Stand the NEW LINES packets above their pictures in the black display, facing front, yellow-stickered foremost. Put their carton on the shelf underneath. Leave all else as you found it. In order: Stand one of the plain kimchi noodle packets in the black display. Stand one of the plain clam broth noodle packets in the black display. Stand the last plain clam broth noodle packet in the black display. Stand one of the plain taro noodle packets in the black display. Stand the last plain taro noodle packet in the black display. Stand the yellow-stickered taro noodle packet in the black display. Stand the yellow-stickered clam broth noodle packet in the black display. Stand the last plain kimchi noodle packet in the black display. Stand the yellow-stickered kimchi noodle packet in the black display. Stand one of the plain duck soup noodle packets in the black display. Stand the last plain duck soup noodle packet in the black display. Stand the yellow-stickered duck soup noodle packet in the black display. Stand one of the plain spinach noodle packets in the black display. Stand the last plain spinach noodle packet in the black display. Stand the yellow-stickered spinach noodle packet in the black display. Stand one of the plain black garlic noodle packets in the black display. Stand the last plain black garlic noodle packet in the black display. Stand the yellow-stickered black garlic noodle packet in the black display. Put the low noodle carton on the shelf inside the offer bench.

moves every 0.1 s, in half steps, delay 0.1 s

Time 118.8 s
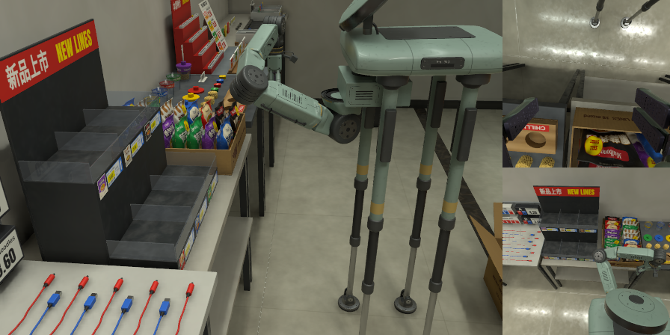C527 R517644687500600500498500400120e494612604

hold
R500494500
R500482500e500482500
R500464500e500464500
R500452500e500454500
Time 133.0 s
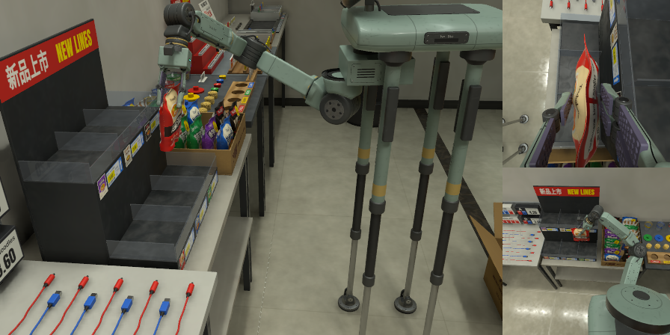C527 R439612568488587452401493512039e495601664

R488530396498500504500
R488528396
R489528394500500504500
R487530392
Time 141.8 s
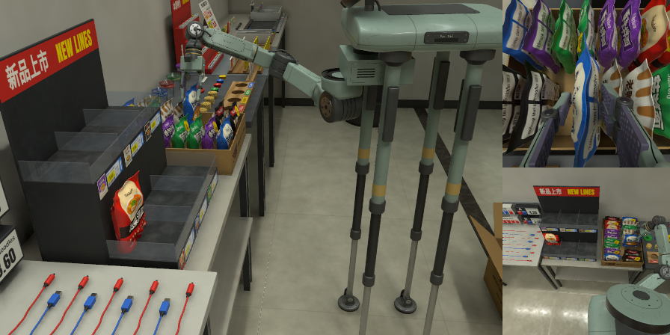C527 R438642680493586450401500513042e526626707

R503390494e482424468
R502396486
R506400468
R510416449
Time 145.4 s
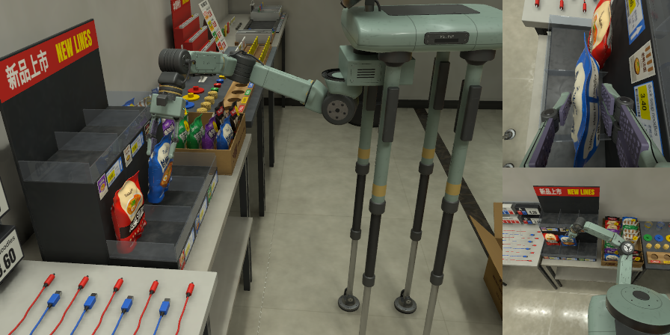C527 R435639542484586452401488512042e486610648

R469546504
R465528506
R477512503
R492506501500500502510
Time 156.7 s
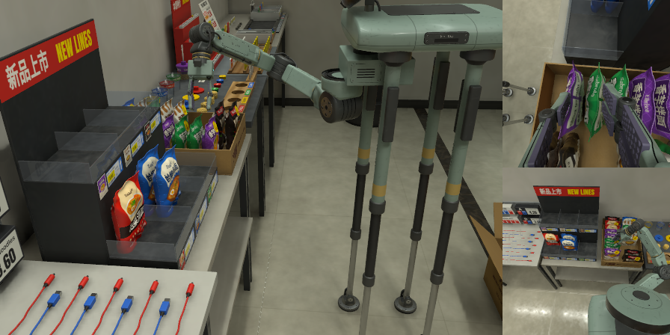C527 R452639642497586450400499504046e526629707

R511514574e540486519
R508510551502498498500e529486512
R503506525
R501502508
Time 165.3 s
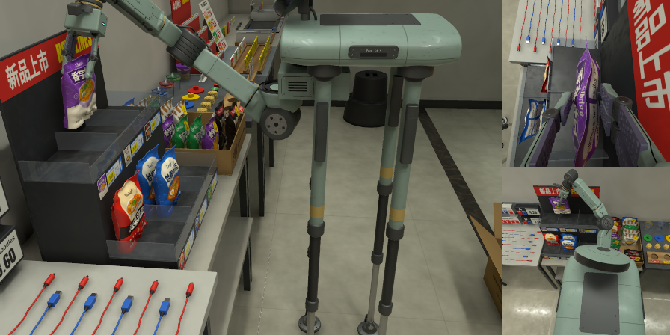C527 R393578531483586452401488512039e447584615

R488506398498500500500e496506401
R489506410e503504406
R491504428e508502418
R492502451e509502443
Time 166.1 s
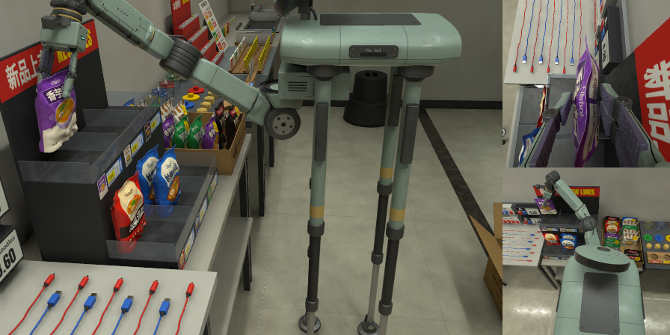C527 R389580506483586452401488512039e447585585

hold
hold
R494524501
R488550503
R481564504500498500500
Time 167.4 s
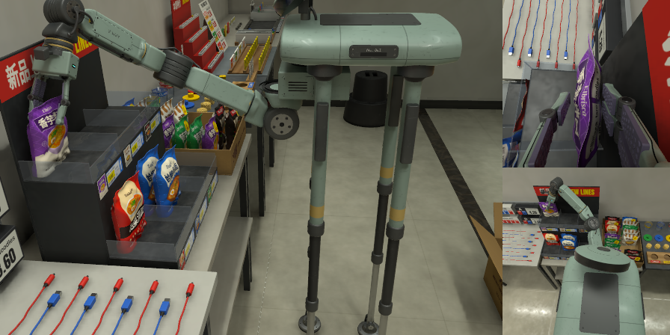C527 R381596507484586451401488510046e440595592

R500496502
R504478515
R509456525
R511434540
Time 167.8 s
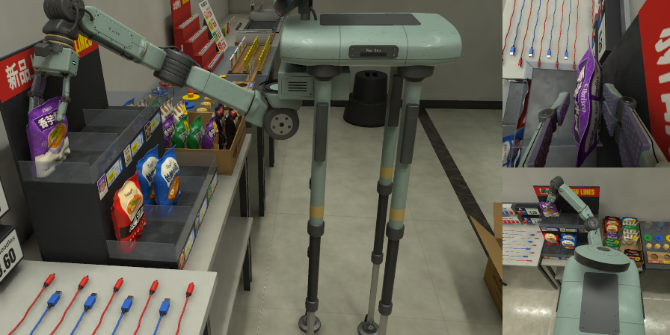C527 R381593509485586451401488510046e440594592

R516422550
R520426565
R523440577500502498500
R526474588e495502576
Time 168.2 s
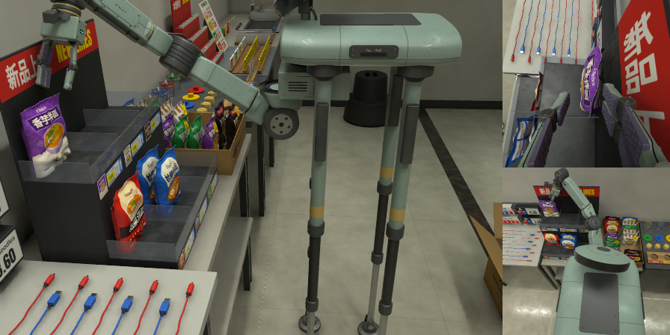C527 R385578521484586451401488510046e445586594

R529504594500500498500
R528526600500500496500
R530534600
R530538598498498496500
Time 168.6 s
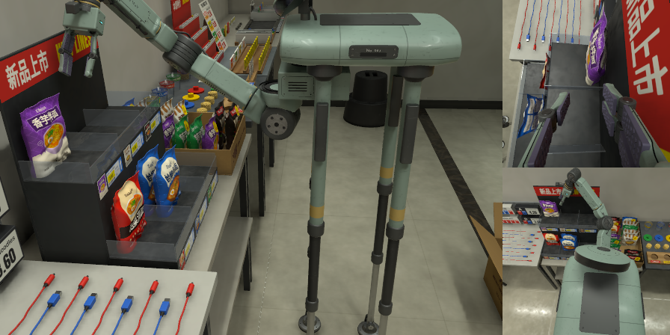C527 R392580544485586451401489511046e444591622

R529538596499498494500
R527538596501500494500
R529538596
R529538596500500496500
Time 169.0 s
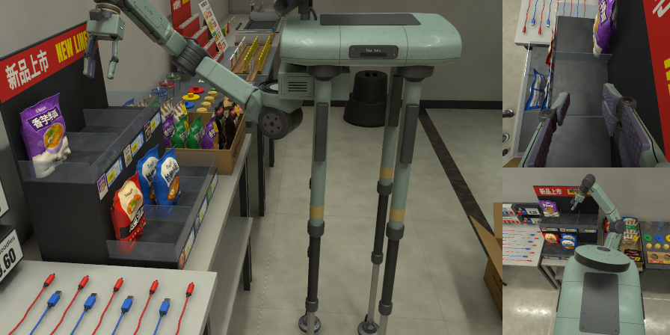C527 R398587563487586451401491512046e446598638

R528538598501500494500e538532583
R529538596e558518588
R530538598500500496500e564516584
R529538596500500496500e567516577
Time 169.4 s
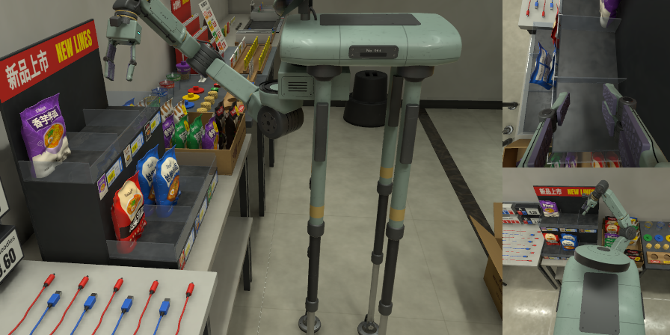C527 R405595584488586451401493512046e455605657

R527538594500498496500e567518566
R529542592500498496500e571518563
R529546594501500494500e577518560
R527552590e580512552
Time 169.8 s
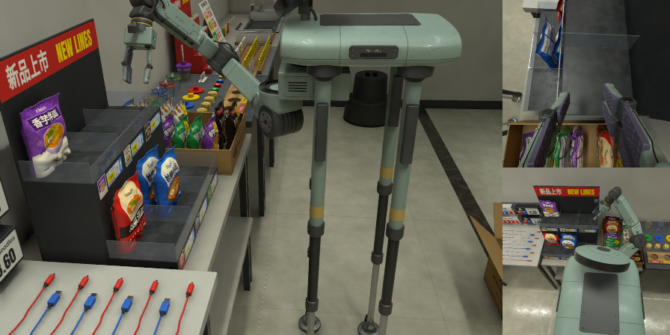C527 R411604604490586451401496512046e471609672

R524560585500500496500e573520545
R521570577e574524541
R518576567500500498500e562532534
R514580564e547546528
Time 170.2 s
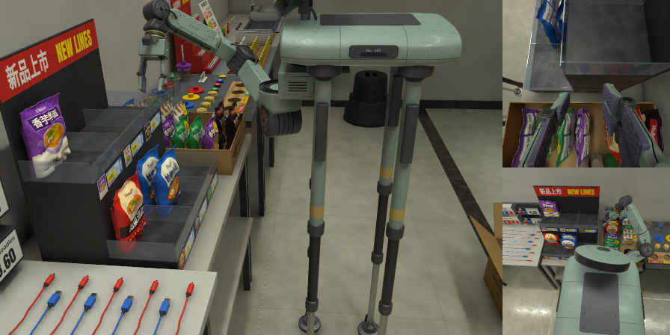C527 R416617622492586450401498512046e488614683

R512584564500500496500
R511578560
R508568553
R505552541
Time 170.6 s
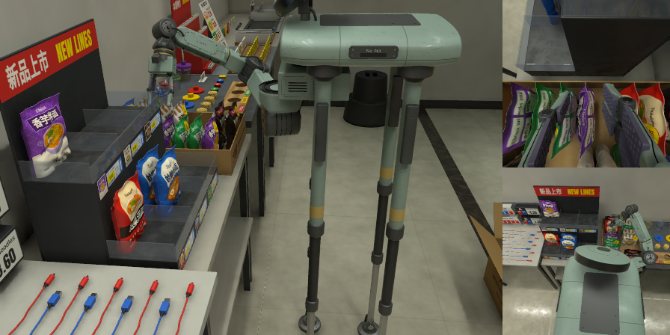C527 R419635635494586450401500512046e498626688

R503538529
R502518514
R502506504
R500500500
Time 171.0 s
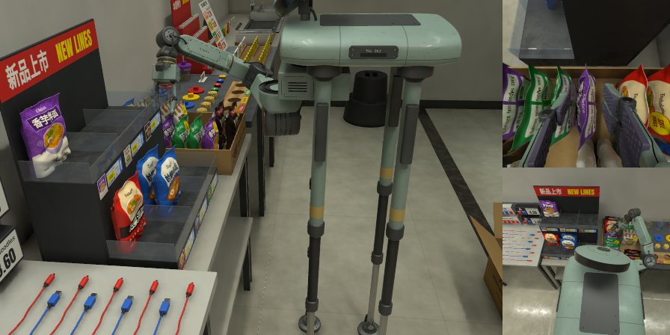C527 R420642640494586450401500512046e501632690

hold
R500502500
R500522500
R500544500
R502558500
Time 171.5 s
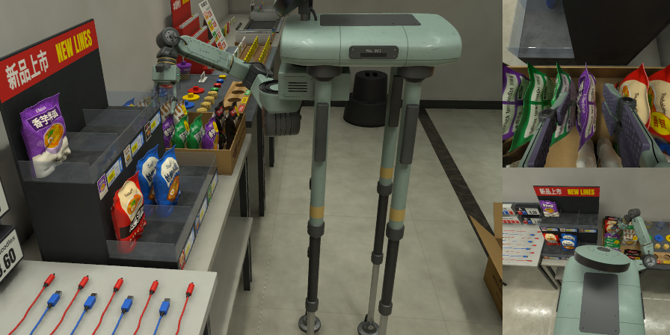C527 R420644640494587450401500512046e502633690

R502562500
R502554500500498498500
R502546502
R500528502
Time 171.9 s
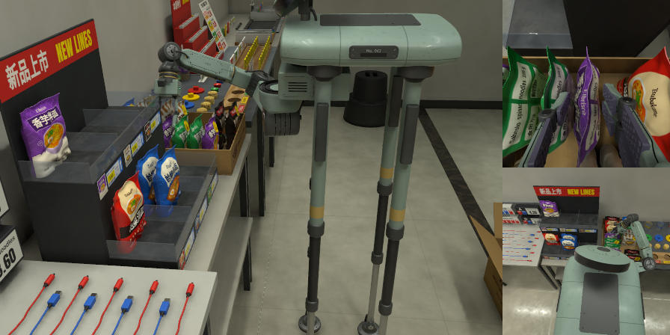C527 R420656640494587450401500511046e504641691

R500516500
hold
hold
R500500500500500500490
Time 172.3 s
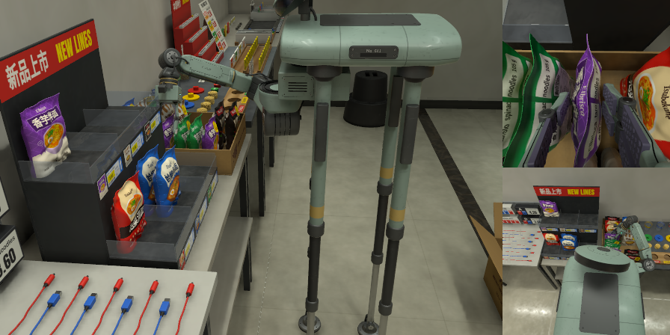C527 R420660641495587450401500511046e504643691

hold
hold
hold
hold
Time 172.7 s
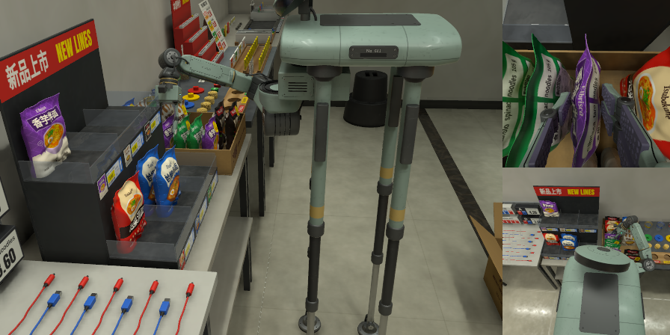C527 R420660641495587450401500511042e504643691

hold
R500496500
R500474500
R500444500
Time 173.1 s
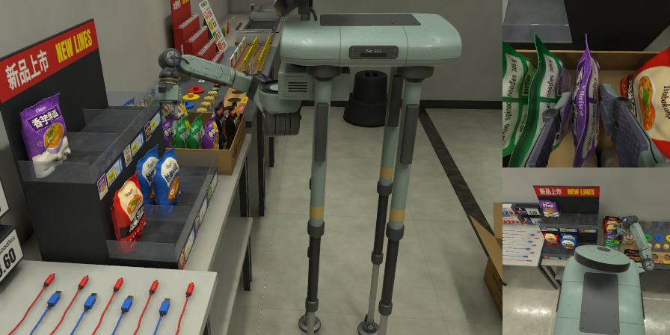C527 R420660641495587450401500511039e504643691

R500418498
R500400498e487428494
R500394496e497406492
R499390494e497408488
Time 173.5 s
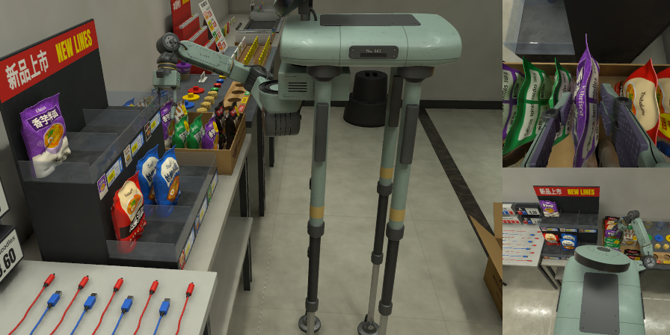C527 R420644640495587451401501511039e502632690

R497392492e486422482
R497394490e478436479
R498392486e475436475
R498392484e475434471
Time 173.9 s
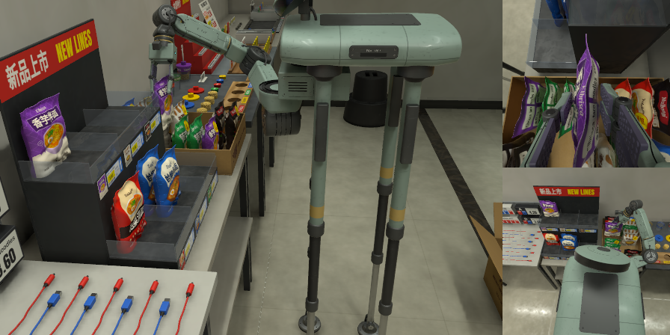C527 R420621639495587450401500511039e499614686

R496396481e474434467
R494396479
R495398471
R494400463500500502500e461446453
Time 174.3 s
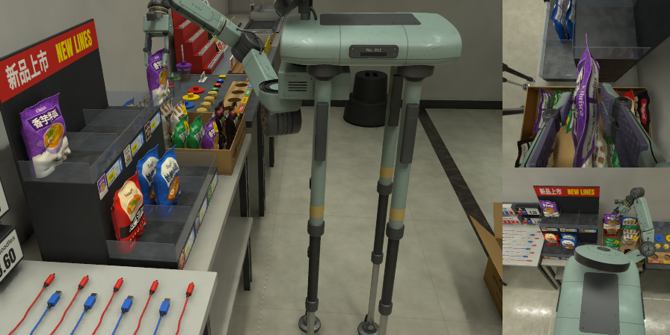C527 R419597635495587450401501511039e492599679

R490408448
R488422436
R486436418
R483450405500502502500e458470449
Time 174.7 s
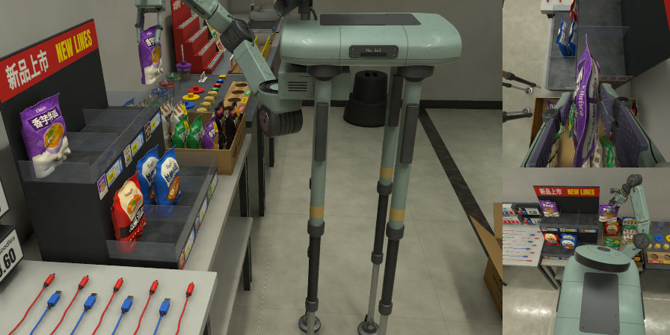C527 R417577624495587450401500511039e484587668

R480468399e449488454
R480482397e445498455
R482496397500500502500e450502460
R482504395e454504460
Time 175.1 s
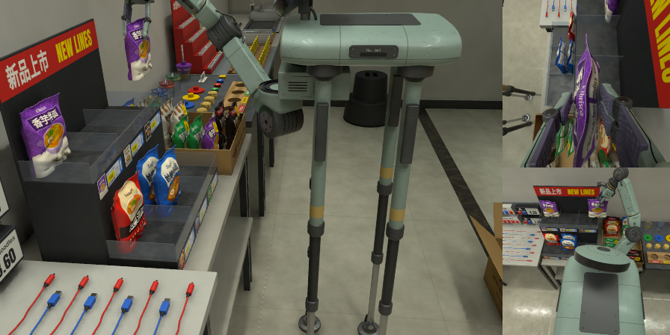C527 R413569603494587451401499512039e473583657

R481508393e457502457
R481510393498500502500e457502455
R480512395e459504453
R480512397500500502500e460504447
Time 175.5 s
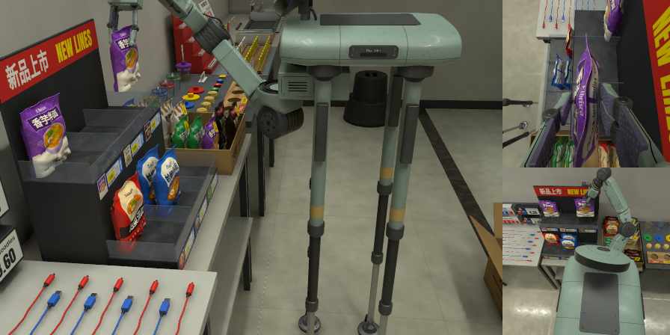C527 R409571580493587451401498511039e463583647

R480512395e461502439
R482510397500502502500e464504435
R482510397e466504431
R480512395e469504426
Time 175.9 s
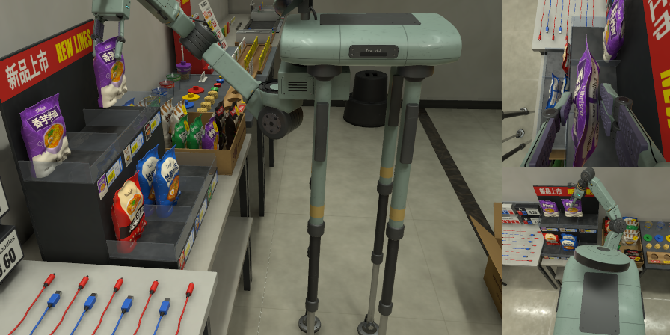C527 R405573557492587451401498512039e454584633

R480512395500500504500e471504420
R480512395e478506417
R480512395e483504411
R480510397e491504408
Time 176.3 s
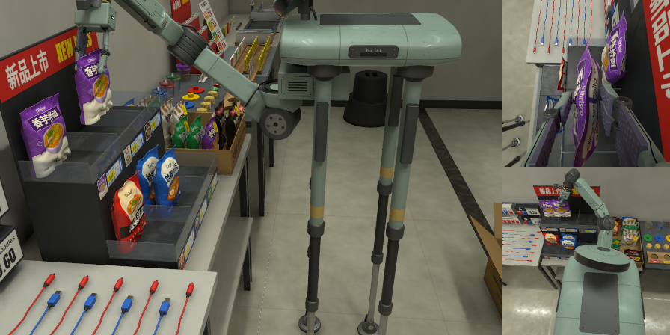C527 R400576533491587451401496512039e447584615

R482510401e497504405
R483510409e503504410
R487508428e507504424
R490506450500502504500e506504448
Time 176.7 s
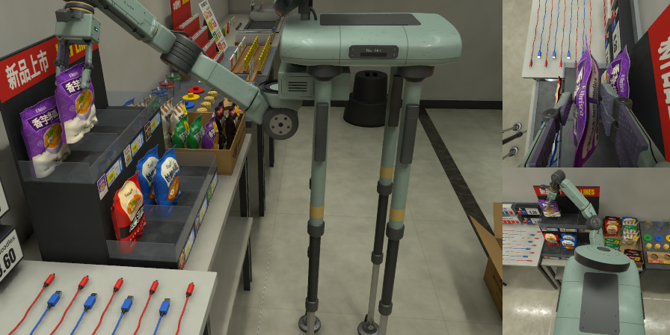C527 R396579512491587451401496512039e446585594

R493502477
R497500496
hold
hold
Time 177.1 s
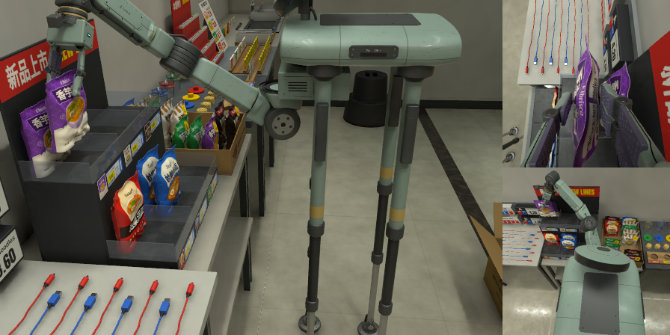C527 R395579505489587451401495513039e447585586

R498518500500498500500
R494540501
R490556503498498498500
R490558503
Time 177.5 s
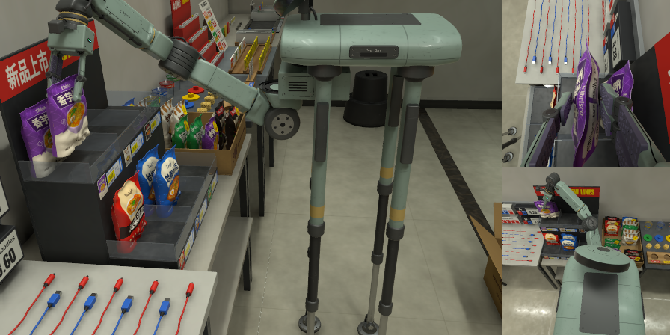C527 R394584505489587451401494512039e445588590

R490550503500498500500
R490538501
R492522501
R498508500500500500510
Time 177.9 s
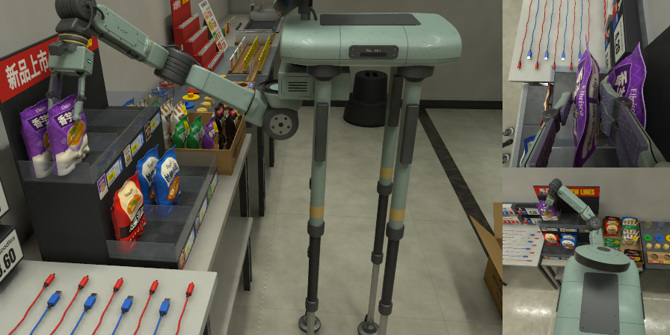C527 R392595506490586451401495511039e440594596

R500502502500500500506
hold
R500500500
R502496502
